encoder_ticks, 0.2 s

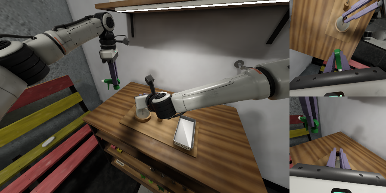R joints 113 8 -119 105 -148 51 106, 577 100 175, 78 41 -47, 46 -89 0, 14. L joints 107 24 -90 45 96 -106 -55, 603 255 238, 0 0 -100, -97 -22 0, 20. Torso joints 322. Base. Head 10 36. Camera 156 15 487, 79 14 -59, 17 -99 0
3333,2142,691,3244,362,2629,3255,14,3268,2316,1022,2561,3146,844,1426,20,322,0,0,2048,2159,2460

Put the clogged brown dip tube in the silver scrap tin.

3333,2142,691,3244,362,2629,3255,8,3268,2315,1022,2561,3146,844,1426,0,322,0,0,2048,2160,2460
